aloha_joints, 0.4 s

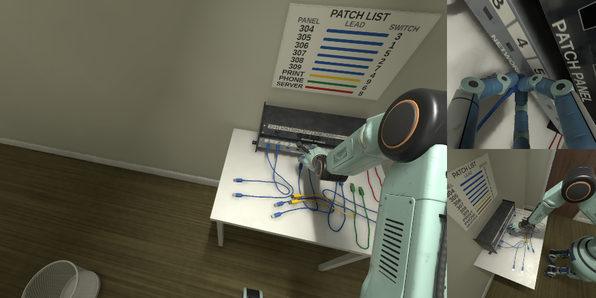R joints 4 42 111 -7 -30 65, 616 -31 85, 75 0 -67, 32 -88 36, 4, tips 0 -13 145, 2 1 140, -13 7 145. Torso joints 266. Base. Camera 46 226 758, 61 13 -78, 21 -98 0
[0.066, 0.737, 1.939, -0.115, -0.526, 1.136, 0.03, 0.000, -0.013, 0.145, 0.002, 0.001, 0.140, -0.013, 0.007, 0.145, 0.266, 0.000, 0.000, 0.000]

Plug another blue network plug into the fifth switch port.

[0.065, 0.747, 1.910, -0.115, -0.508, 1.138, 0.00, -0.001, 0.001, 0.136, -0.001, -0.001, 0.138, 0.002, -0.010, 0.133, 0.266, 0.000, 0.000, 0.000]
